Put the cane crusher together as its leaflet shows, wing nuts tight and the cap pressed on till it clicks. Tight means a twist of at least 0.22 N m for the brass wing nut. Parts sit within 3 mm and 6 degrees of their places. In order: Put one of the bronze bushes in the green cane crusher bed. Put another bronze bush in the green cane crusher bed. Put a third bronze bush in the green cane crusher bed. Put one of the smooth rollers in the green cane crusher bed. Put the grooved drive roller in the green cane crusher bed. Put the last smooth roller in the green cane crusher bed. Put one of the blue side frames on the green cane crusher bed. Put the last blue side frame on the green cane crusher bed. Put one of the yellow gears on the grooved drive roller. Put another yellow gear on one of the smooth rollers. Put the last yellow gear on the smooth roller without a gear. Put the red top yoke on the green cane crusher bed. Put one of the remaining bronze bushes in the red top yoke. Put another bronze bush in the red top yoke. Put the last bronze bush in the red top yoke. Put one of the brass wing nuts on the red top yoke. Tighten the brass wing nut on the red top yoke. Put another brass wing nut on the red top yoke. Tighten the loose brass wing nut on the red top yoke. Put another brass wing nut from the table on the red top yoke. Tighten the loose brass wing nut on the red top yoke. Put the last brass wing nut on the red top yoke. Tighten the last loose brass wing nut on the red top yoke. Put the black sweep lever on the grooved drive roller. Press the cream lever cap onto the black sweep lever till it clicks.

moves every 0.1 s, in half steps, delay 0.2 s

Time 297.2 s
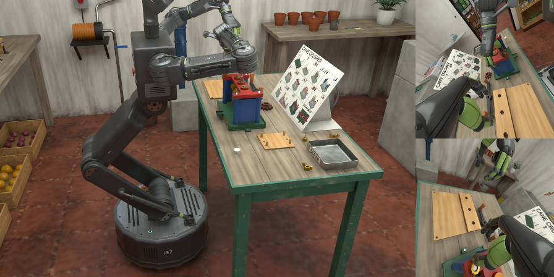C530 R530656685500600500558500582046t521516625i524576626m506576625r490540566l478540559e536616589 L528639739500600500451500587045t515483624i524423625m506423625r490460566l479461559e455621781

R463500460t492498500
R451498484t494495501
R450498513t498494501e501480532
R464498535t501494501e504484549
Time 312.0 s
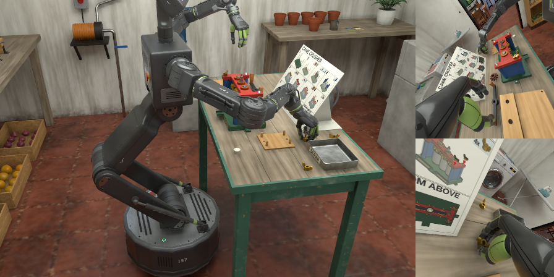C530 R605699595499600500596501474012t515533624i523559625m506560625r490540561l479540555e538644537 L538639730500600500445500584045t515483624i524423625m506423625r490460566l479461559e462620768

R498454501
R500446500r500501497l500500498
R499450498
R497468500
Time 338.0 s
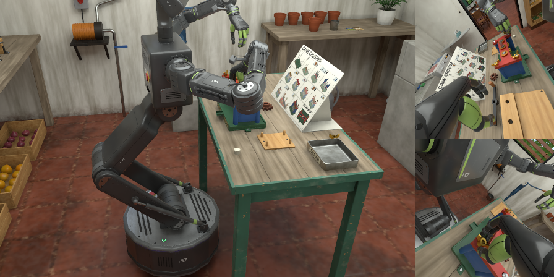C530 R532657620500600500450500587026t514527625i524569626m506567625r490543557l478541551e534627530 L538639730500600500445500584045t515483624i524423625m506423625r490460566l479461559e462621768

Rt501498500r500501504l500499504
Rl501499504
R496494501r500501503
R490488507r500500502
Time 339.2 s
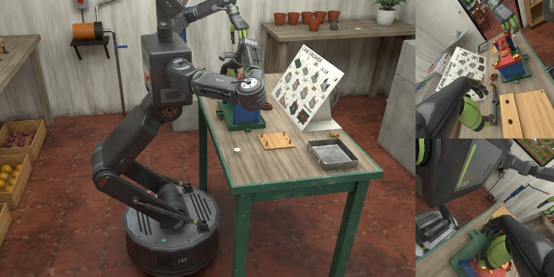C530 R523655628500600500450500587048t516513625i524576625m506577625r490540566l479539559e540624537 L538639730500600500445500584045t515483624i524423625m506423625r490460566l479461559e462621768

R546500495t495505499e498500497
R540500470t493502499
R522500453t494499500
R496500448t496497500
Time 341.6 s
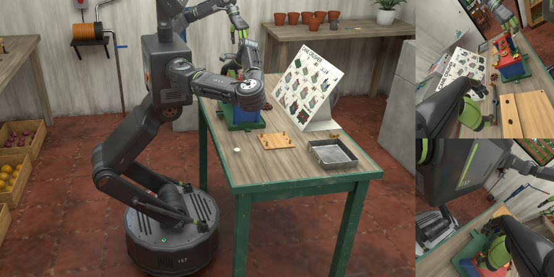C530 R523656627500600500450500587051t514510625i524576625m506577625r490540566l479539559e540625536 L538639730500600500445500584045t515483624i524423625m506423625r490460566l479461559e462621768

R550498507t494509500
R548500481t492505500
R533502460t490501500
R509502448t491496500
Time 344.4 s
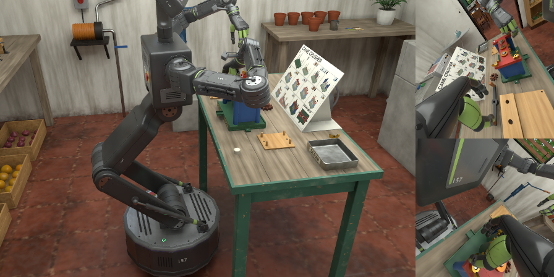C530 R526657630500600499451500587052t526509625i524576625m506576625r490540566l479539559e541625538 L538639730500600500445500584045t515483624i524423625m506423625r490460566l479461559e462621768

R506498508t489515499
Rt487516499
Rt486517498
Rt485518498
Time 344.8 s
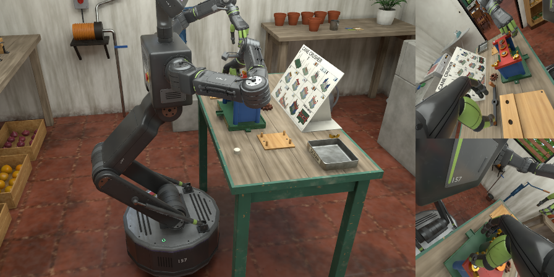C530 R526657630500600499451500587051t526511625i524576625m506576625r490540566l479539559e541625538 L538639730500600500445500584045t515483624i524423625m506423625r490460566l479461559e462621768

Rt483518497
R500498507t482519497
R490498500t480517496
R485496494t481517495
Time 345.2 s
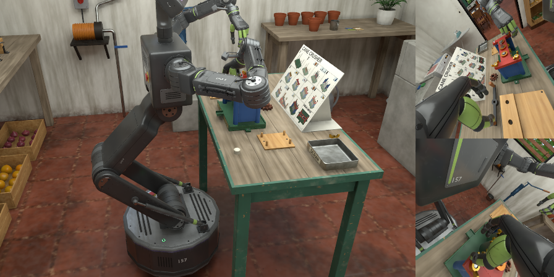C530 R525657630500600499451500587046t522516625i524576625m506576625r490540566l479539559e541625538 L538639730500600500445500584045t515483624i524423625m506423625r490460566l479461559e462621768

R486492488
R490478490
R498458497t494507498
R510440493499504498500t505498502i500495500m500495500
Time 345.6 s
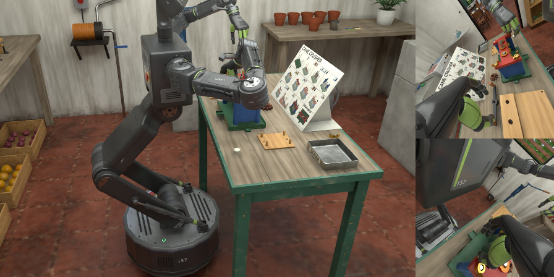C530 R522656627500600500451500587034t507527622i524576625m506576625r490540566l479539559e538625535 L538639730500600500445500584045t515483624i524423625m506423625r490460566l479461559e462621768

R520430480500512497500t511494504
R536450458500516497500t511493503i500495500m500495500e468486467
R555492436500518497500t506498501i500499499m500499499e450510447
R568522424500518497500t502505499i500497499m500497499r500500498l500500499e441526442
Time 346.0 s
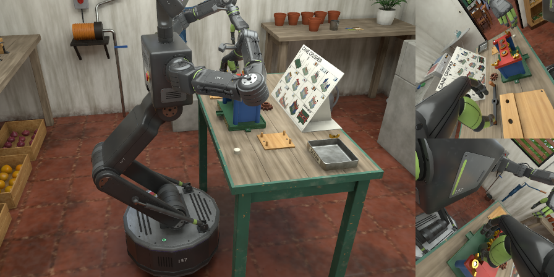C530 R525644625501600500456500590030t511527623i524572625m506572625r490540566l479539559e535620532 L539639731500600500445500584045t515483624i524423625m506423625r490460566l479461559e462621768

R571532422499518496500t500499500i500498500m500498500r499500500l501500500e440526447
R569532423499518496500r500500501e444524455
R569532426499518496500t500496501r500500501l500500501e448516464
R572532426499520496500
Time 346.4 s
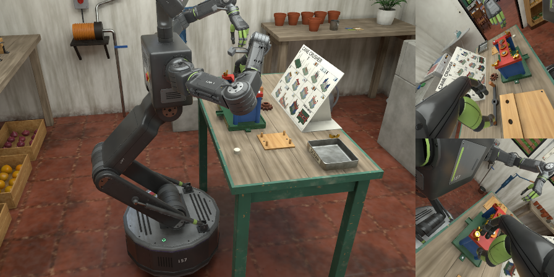C530 R540648609504600500469501595027t515527624i524569625m506570625r490540565l479539559e522626520 L538639730500600500445500584045t515483624i524423625m506423625r490460566l479461559e462621768

R572532429499520496500
R578534434499520496500
R584536442498520494500
R588534457498520494500
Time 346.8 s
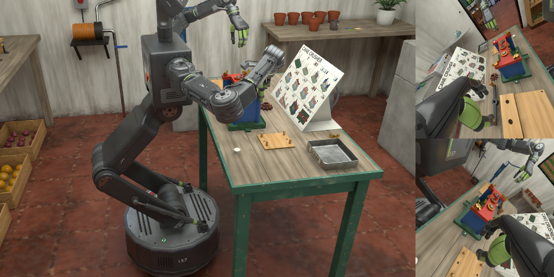C530 R557656593506600500483501599030t515524624i524569625m506569625r490540566l478539560e514628515 L538639730500600500445500584045t515483624i524423625m506423625r490460566l479461559e462621768

R596534471500522493500
R599536485501522494500
R600536500499520496500
R601534514498520494500e558504537
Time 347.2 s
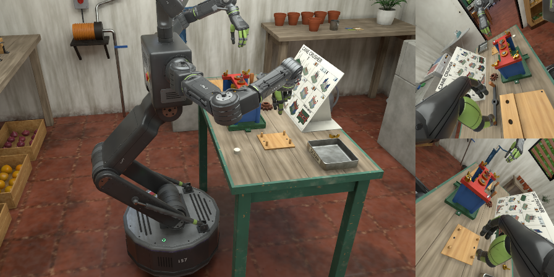C530 R578664584510600498499502600030t515524624i524569625m506569625r490540566l478539560e519630518 L538639730500600500445500584045t515483624i524423625m506423625r490460566l479461559e462621768

R601532524500520493500
R600530530500520493500
R600532533500518493500
R600530533500518493500
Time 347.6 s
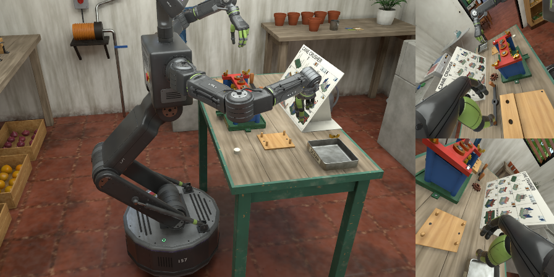C530 R600672587512599497514502599030t515524624i524569625m506569625r490540566l478539560e532632528 L539639730500600500445500584045t515483624i524423625m506423625r490460566l479461559e462621768

R598528534501520494500e558506571
R599530535501520494500
R598530534500518493500
R576534528500514493500
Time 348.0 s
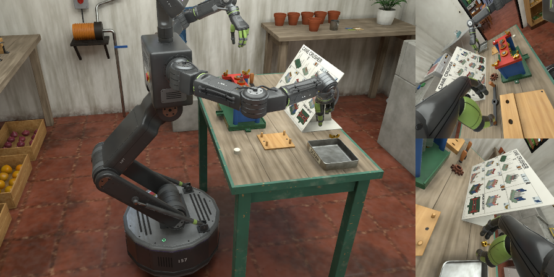C530 R622679593514599495528501596030t515524624i524569625m506569625r490540566l478539560e545634544 L539639730500600500445500584045t515483624i524423625m506423625r490460566l479461559e462621768

R540538517499508496500
R512530509
R501512504
hold
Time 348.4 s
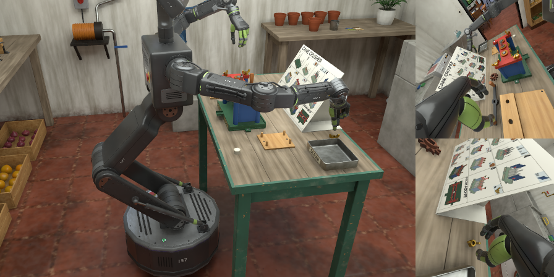C530 R636688597515599493536501593030t515524624i524569625m506569625r490540566l478539560e550638555 L539639730500600500445500584045t515483624i524423625m506423625r490460566l479461559e462621768

hold
hold
R498498501
hold
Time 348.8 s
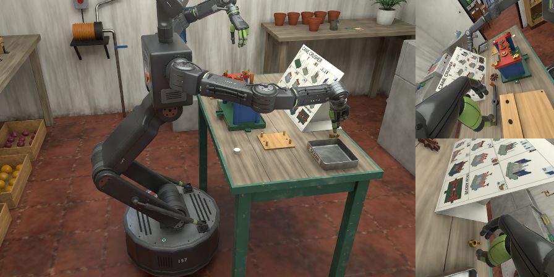C530 R636689597516598493536501593030t515524624i524569625m506569625r490540566l478539560e551638556 L538639730500600500445500584045t515483624i524423625m506423625r490460566l479461559e462621768

R498498501
R498496501
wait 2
R497498500
R497500500
R500512503
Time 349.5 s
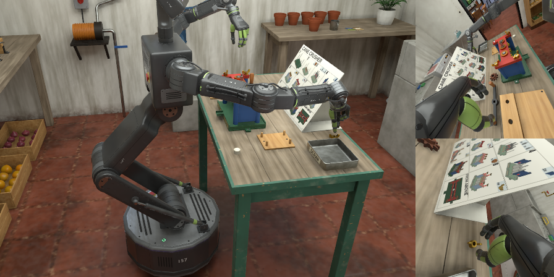C530 R636689598516598493536500593030t515524624i524569625m506569625r490540566l478539560e551638556 L538639730500600500445500584045t515483624i524423625m506423625r490460566l479461559e462621768

R502524503
R502534503500502500500
R500536503
R498532501
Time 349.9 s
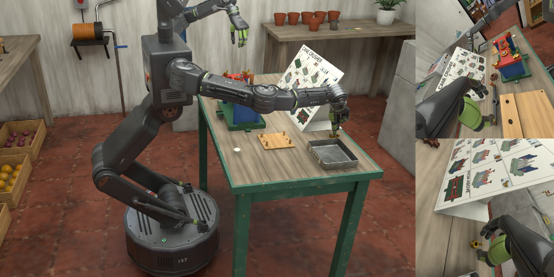C530 R637694598516599493537501593030t515524624i524569625m506569625r490540566l478539560e551641558 L538639730500600500445500584045t515483624i524423625m506423625r490460566l479461559e462621768

R499526498
R497514500
hold
R496502498500500500500
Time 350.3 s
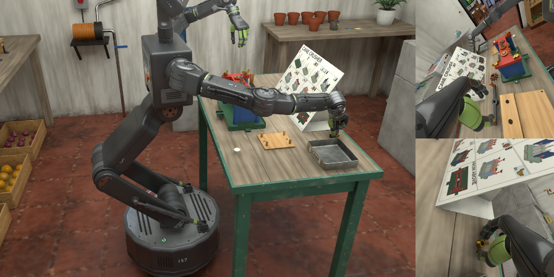C530 R637699599516598493537500593029t515524624i524568625m506569625r490540566l478539560e551644559 L538639730500600500445500584045t515483624i524423625m506423625r490460566l479461559e462621768

Rt500505500i500496500m500495500
hold
Rt500505500m500495500
Rt500505500i500495500m500495500
Rm500495500
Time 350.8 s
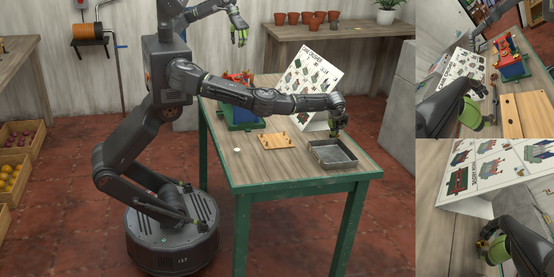C530 R637699599516598494537500593022t515528624i523566625m506565625r490540566l478539560e551644559 L538639730500600500445500584045t515483624i524423625m506423625r490460566l479461559e462621768

R498502497t500504500i500495500m500495500
Rt500505500i500495500m500495500
Rt500500499i500495500m500500499
Rt500499500i500494500
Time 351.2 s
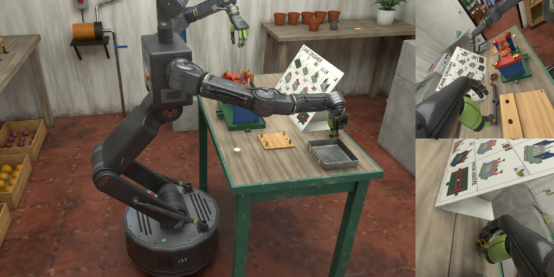C530 R637699599516598494537500593015t515532625i524562626m506561626r490540566l478539560e551644559 L538639730500600500445500584045t515483624i524423625m506423625r490460566l479461559e462621768

R498502497t500504499i500498499m500497499
Rt501512497i499496498m500494498r500500498l501500498
R496500495t502518495i499494498m500491498r500500497
R498494497t502519494i499493498m499491497l501501497
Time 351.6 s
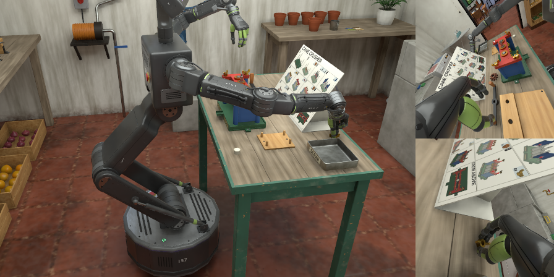C530 R637699599516598494537500593013t515531625i524560626m506560625r490540566l478539560e551644559 L538639730500600500445500584045t515483624i524423625m506423625r490460566l479461559e462621768

R496474498t501517495r500500497l501500497
R497454500i498492497m499491496r500500497e504472495
R499444498r500500497l500500498
R499448498m500490495r500500497l500500498
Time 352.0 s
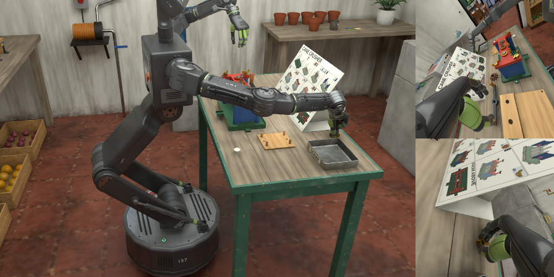C530 R637696598516599493537500593010t516534624i524560626m506559626r490540562l479539556e551641558 L539639730500600500445500584045t515483624i524423625m506423625r490460566l479461559e462621768

R497470500t500511496i499495498m500493496l500500498
R498488501m500493497r500501497l500501498
Rl500501498
hold
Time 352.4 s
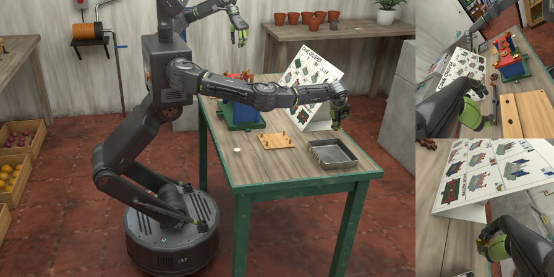C530 R637688598516598493537500593010t516534625i524559625m506559625r490540559l479539554e551637557 L538639730500600500445500584045t515483624i524423625m506423625r490460566l479461559e462621768

R497494500i499496499r500501498l500501499
R492480499
R480464497
R451460494t499511497i499495498r499501499l500501499
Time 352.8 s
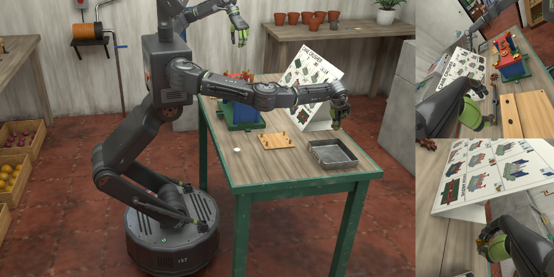C530 R637687598516598493537500593011t516534624i524560625m506559625r490541557l478541552e551637556 L539639730500600500445500584045t515483624i524423625m506423625r490460566l479461559e462621768

R420460493
R404460492t499513496i499494498m500492496r499502499
R400460493t500515495m500491496e448478424
R399460499501498502500t500516495i499494498e449478436
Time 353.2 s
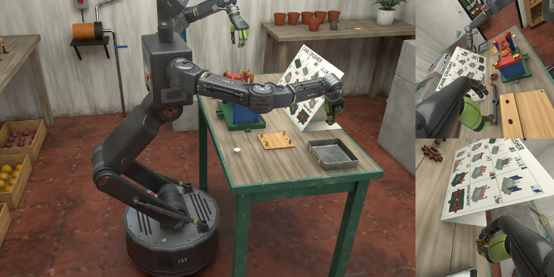C530 R624679598517598493537500593011t515533624i523559625m506559625r490542556l478542551e542633540 L538639730500600500445500584045t515483624i524423625m506423625r490460566l479461559e462621768

R399458506e449482446
R401458515m500490496
R403456521
R406456528
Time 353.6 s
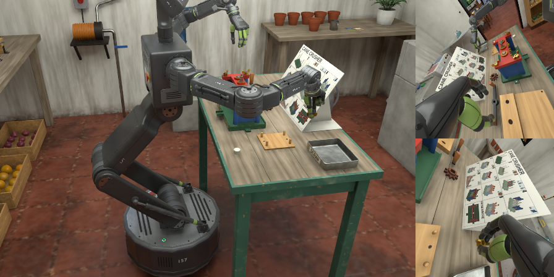C530 R603670598517598494536500593010t515534624i524559625m506559625r490543555l478542551e531629527 L538639730500600500445500584045t515483624i524423625m506423625r490460566l479461559e462621768

R409456539
R413458548498498501500
R416458555
R420458560
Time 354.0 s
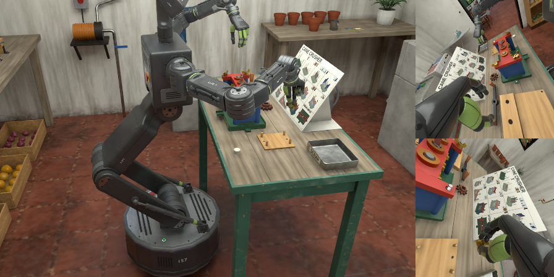C530 R583662605517598494536500593010t515534624i524559625m507559626r490543555l478542551e526627523 L538639730500600500445500584045t515483624i524423625m506423625r490460566l479461559e462621768

R422458563e524474522
R427462562e529470528
R435470556
R454494539t501516495m499489494
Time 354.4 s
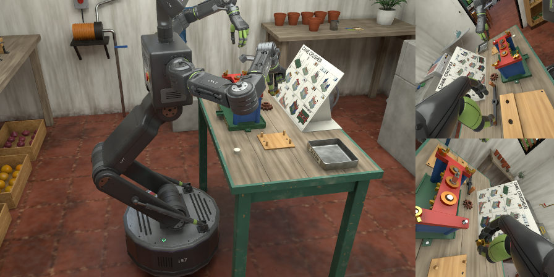C530 R565653618517598493535500594010t515534624i524559625m507559626r490543555l478542551e531622528 L539639730500600500445500584045t515483624i524423625m506423625r490460566l479461559e462621768

R478516517
R492516503
hold
hold
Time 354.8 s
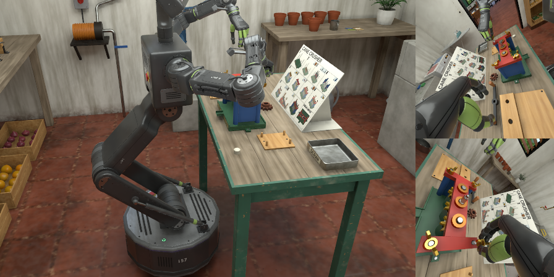C530 R557653625516599493535501594010t516533624i524559625m507559625r490543555l478542551e534621531 L538639730500600500445500584045t515483624i524423625m506423625r490460566l479461559e462621768

R497498500
hold
R496498501
R493500500
R494502499
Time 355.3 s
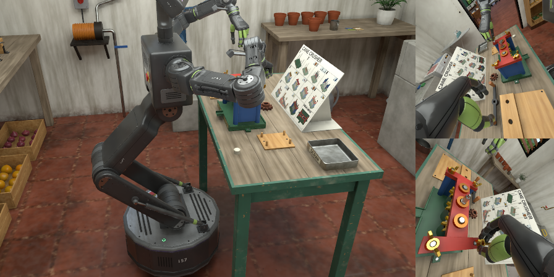C530 R557654625516599494535500594010t516533624i524559625m507559625r490543555l478542551e534621531 L538639730500600500445500584045t515483624i524423625m506423625r490460566l479461559e462621768

R497506500
R497510500
R497510500
hold
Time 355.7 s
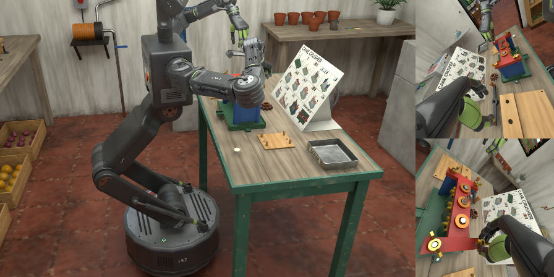C530 R557655625516599494535500594010t516533624i524559625m507559625r490543555l478542551e534622531 L538639730500600500445500584045t515483624i524423625m506423625r490460566l479461559e462621768

R499500498
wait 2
Rt500508498i500498500m500495498
Rt500499500i500499500m500499500
Rt500498500i500502500m500502500
Rt500496500i500504500m500504500
Rt500490500i500511500m500511500r500499502l500499501
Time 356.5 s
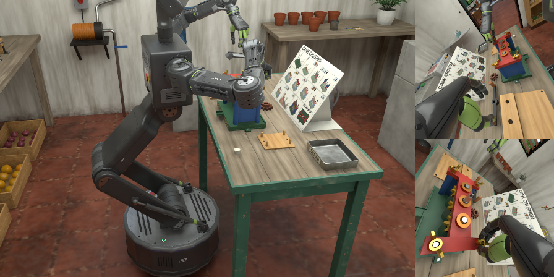C530 R556656625516599494535500594013t516531625i524559625m507559625r490543555l478542551e534622531 L538639730500600500445500584045t515483624i524423625m506423625r490460566l479461559e462621768

Rt500484500i501517500m500518500r501496503l501497503
Rt499488499i500514500m500514500r500499505l500499504
Rt499494499i500507500m500507500r500499504l501499503
Ri499501500r500500507l500501504
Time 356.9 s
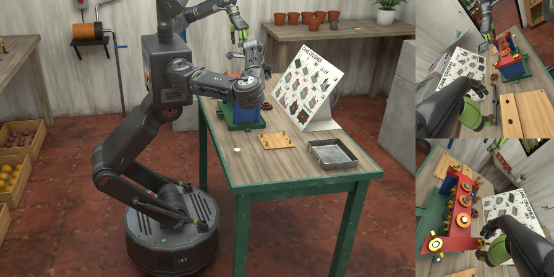C530 R556656625516599494535500594042t516518625i525575625m507575625r490540559l478540553e534622531 L538639730500600500445500584045t515483624i524423625m506423625r490460566l479461559e462621768

Rr500499505l501499505
R500496503502500503500r500500504
R503492508507500512500r500500502
R503492508507500520500
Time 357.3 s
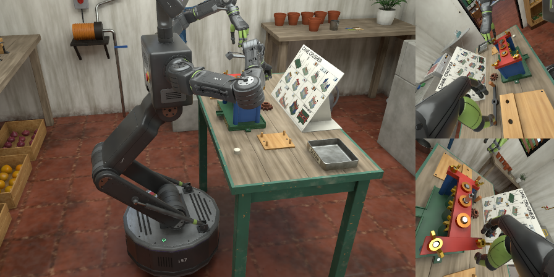C530 R557656625515599494535500594044t515517624i524576625m507576625r490540565l479539559e534622531 L538639730500600500445500584045t515483624i524423625m506423625r490460566l479461559e462621768

R502494503508500521500
R493496508508500517500
R478498521
R478500537
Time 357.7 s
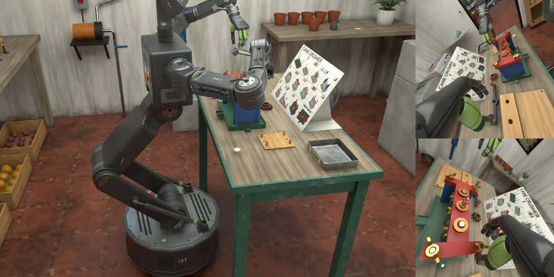C530 R556655627501600500535500594044t515517624i524576625m507576625r490540566l479539559e535623532 L539639730500600500445500584045t515483624i524423625m506423625r490460566l479461559e462621768

R495498546
R518498541e529488538
R538500527500500500500t502504500
R546500505t501505500
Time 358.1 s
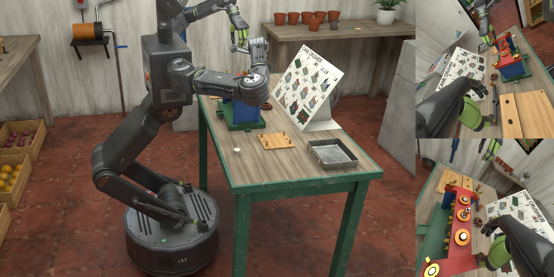C530 R555655636500600500535500594048t514513624i524576625m507576625r490540566l479539559e541622539 L538639730500600500445500584045t515483624i524423625m506423625r490460566l479461559e462621768

R543500480t499506500
R527498460t497505500
R506498448t496503500
R483500450t495500500
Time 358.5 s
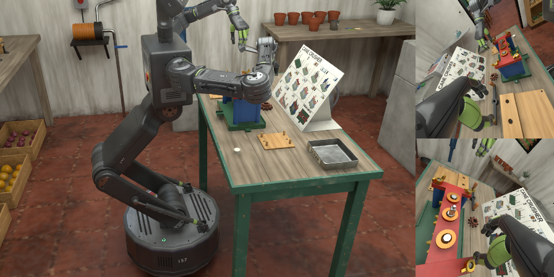C530 R564655634500600500535500594041t518520624i524576625m507576625r490540566l479539559e541623538 L538639730500600500445500584045t515483624i524423625m506423625r490460566l479461559e462621768

R462500463t496496500
R451500484t498494501
R451498512t501493501
R465498534t503494501
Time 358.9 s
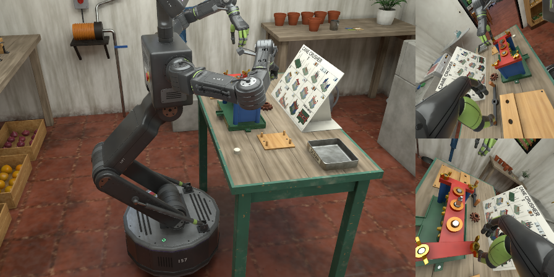C530 R558656627500600500535500594040t511521624i524576625m507576625r490540566l479539559e535624531 L539639730500600500445500584045t515483624i524423625m506423625r490460566l479461559e462621768

R485498546
R509500546t505500500e531488542
R530500537t505503500e525490534
R542498516
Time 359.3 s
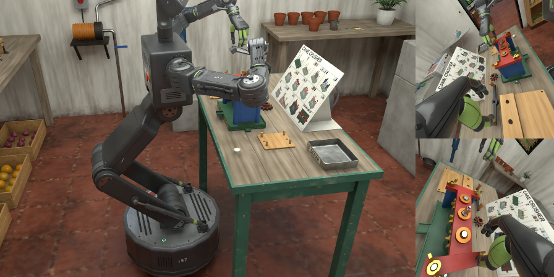C530 R555656635500600500535500594049t513512625i524576625m507576625r490540566l479539559e540622538 L539639730500600500445500584045t515483624i524423625m506423625r490460566l479461559e462621768

R544498489t501507499
R535498466t499507499
R518498451t495506499
R494500449t494502500
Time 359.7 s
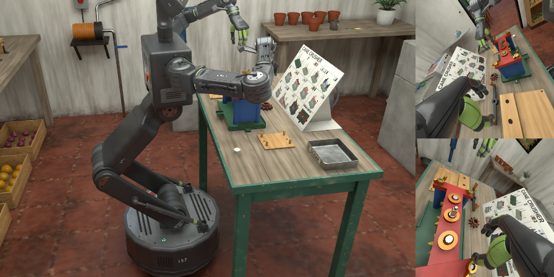C530 R563656635500600500535500594043t521518624i524576625m507576625r490540566l479539559e541622539 L538639730500600500445500584045t515483624i524423625m506423625r490460566l479461559e462621768

R471502454t493497500
R455502474t494494501
R449500498t497491501
R458498524t500492501
